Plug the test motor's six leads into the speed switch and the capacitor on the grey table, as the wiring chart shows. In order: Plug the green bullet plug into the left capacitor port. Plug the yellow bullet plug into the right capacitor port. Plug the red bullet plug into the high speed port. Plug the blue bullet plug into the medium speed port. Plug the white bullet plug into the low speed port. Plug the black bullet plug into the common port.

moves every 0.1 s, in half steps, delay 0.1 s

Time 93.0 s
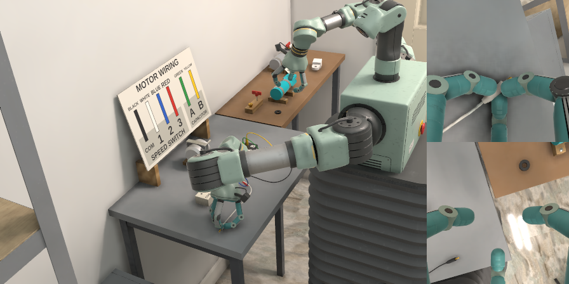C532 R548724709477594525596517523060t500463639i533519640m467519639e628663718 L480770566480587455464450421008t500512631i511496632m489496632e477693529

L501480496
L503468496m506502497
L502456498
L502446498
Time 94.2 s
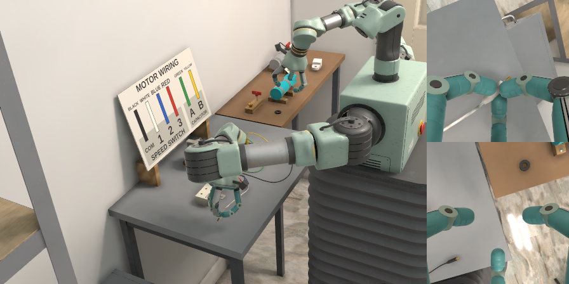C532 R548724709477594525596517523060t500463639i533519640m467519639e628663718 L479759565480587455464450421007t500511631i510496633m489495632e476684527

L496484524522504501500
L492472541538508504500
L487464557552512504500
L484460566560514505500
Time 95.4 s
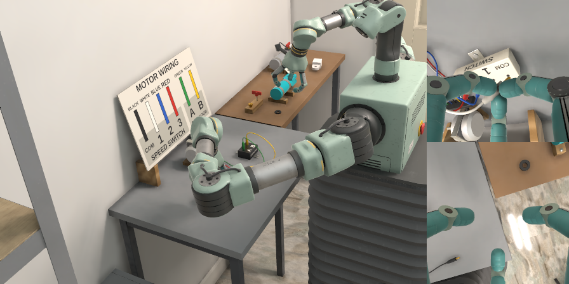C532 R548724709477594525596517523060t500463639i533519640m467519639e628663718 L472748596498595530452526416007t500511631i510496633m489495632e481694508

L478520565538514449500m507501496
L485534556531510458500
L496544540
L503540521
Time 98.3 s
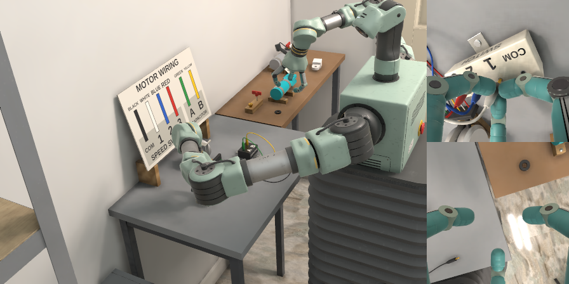C532 R548724709477594525596517523060t500463639i533519640m467519639e628663718 L468760608514596525451528418007t500510631i511495633m489495633e478699526

hold
hold
L500504498i493503495m506503496
L500506498t500498499i491504494m508504495
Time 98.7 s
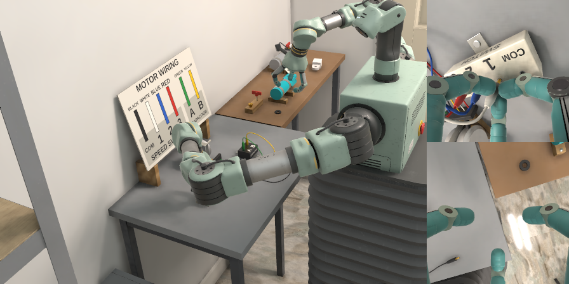C532 R548724709477594525596517523060t500463639i533519640m467519639e628663718 L468760608514596524451528418007t500510631i511495633m489495632e478699526

L500508498
L501510496t500498499
L501512496
L501512494
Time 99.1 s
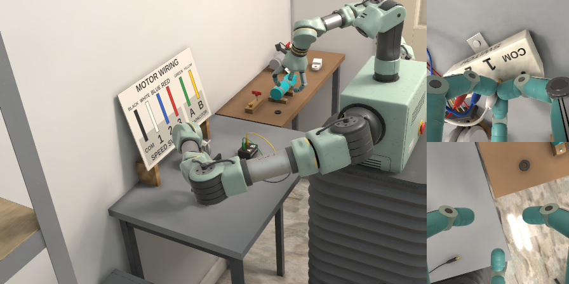C532 R548724709477594525596517523060t500463639i533519640m467519639e628663718 L468760609514596524451528418005t500508630i511496632m489497632e478699526

hold
L499510494
hold
hold
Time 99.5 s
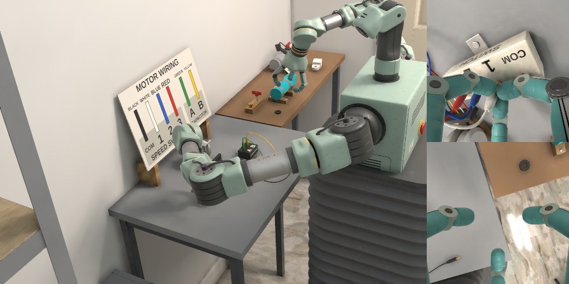C532 R548724709477594525596517523060t500463639i533519640m467519639e628663718 L468761609514596525451528418005t500508629i510495632m489497632e478700526

L501504496
hold
Li496502498m505501498
L501500496498500500500i499500500m501500500
L501498496493500503500t500502500i501499500m499499500
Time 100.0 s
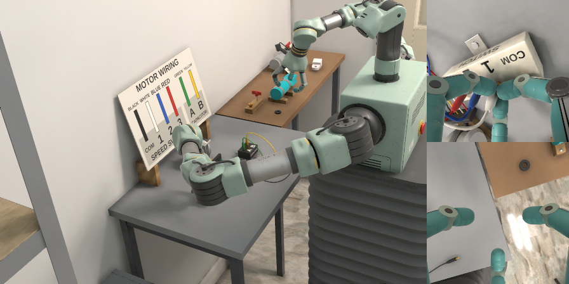C532 R548724709477594525596517523060t500463639i533519640m467519639e628663718 L468762608514596524451528418005t500508630i511496632m489497632e478700526

L502494498485500508500t500503500i502498500m497498500
L502492500478500513500t500504500i502498500
L504490501473500516500t500502500
L504490501473500516500
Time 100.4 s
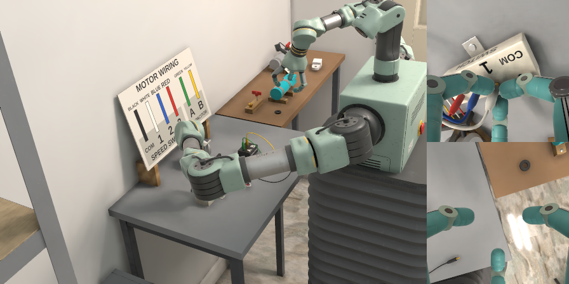C532 R548724709477594525596517523060t500463639i533519640m467519639e628663718 L467761608510598516450519416011t500511629i513494632m486495632e477698529

L506490501473500516500
L504492501477500515500t500502501m500499500
Lt500503502i500499500m501498500
Lt500503502
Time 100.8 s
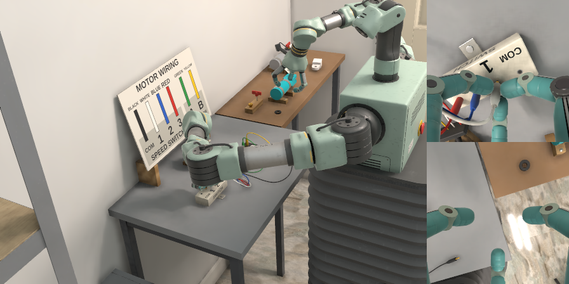C532 R548724709477594525596517523060t500463639i533519640m467519639e628663718 L468760608501600502449502414012t500512630i513493632m486494632e476693537

Lt500502502m500499501
Lt500496501i496502500m504501500
Lt500496501m504502500
Lt500496500i496502500m504502500
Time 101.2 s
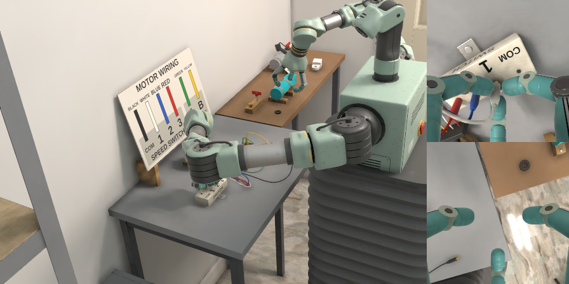C532 R548724709477594525596517523060t500463639i533519640m467519639e628663718 L468760608500600500449500414010t500512632i512494633m488494632e476692538

Lt500496500i500499500m500499500
Lt500496500
Lt500500499i498501499m502500499
Lt500494495i488507492m512507492
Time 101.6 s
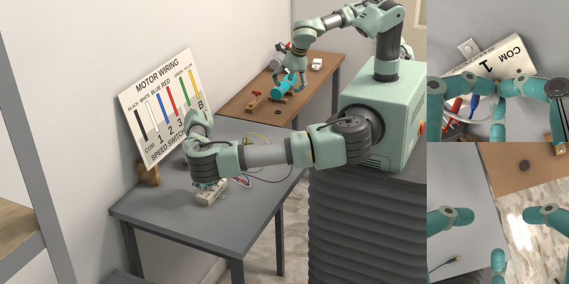C532 R548724709477594525596517523060t500463639i533519640m467519639e628663718 L468760608500600500449500414007t500508633i511493633m488493633e476692538

Lt500488489i480512483m520512483
Lt500483486i476514476m524514476
Li476513476
hold
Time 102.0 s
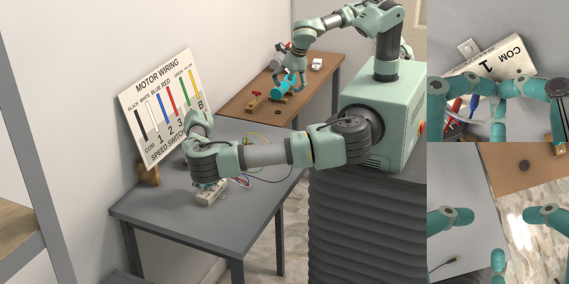C532 R548724709477594525596517523060t500463639i533519640m467519639e628663718 L468760608500600500449500414004t500508631i510495632m490495632e476692538

hold
L503500496m524514476
L503506496
L503512496
L503520496
L503524496
L503528496
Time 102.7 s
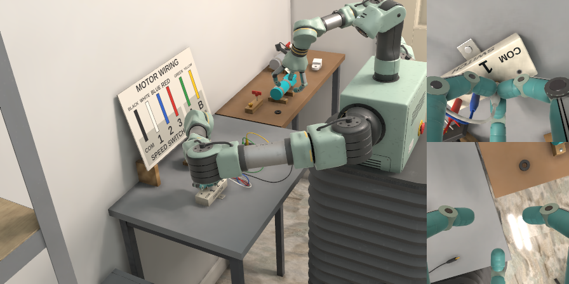C532 R548724709477594525596517523060t500463639i533519640m467519639e628663718 L468761608499600501449500414004t500508631i510495632m490495632e476692538

L503530496
hold
hold
hold
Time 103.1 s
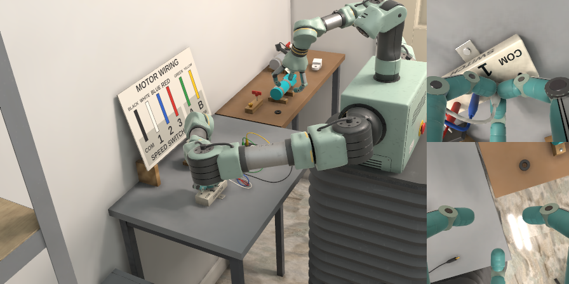C532 R548724709477594525596517523060t500463639i533519640m467519639e627663718 L468762608499600501449501414005t500508631i510495632m490495632e476693538

L502518498
L502514498
L502508498
L502502498
L502498498
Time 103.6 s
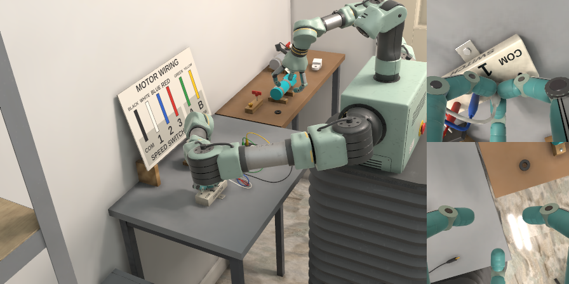C532 R548724709477594525596517523060t500463639i533519640m467519639e627663718 L468762608500600501449501414004t500508631i510495632m490495632e476693538

L502496498
L502494498
hold
hold
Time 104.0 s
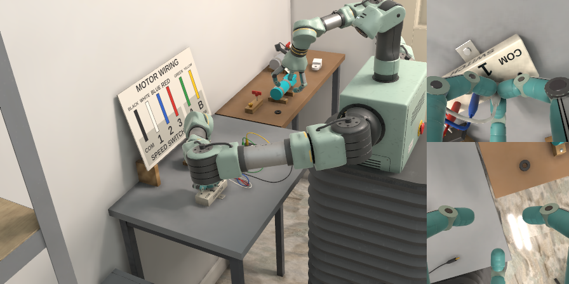C532 R548724709477594525596517523060t500463639i533519640m467519639e628663718 L468762608500600500449500414004t500508632i510495632m490495632e476693538

hold
hold
L502494498
L502492498
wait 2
L502496498t500485487i478512478m522512478
Lt500496494i489505489m511505489
L502498498t500509500i504496498m496497498
Lt500515502i510493500m490493500
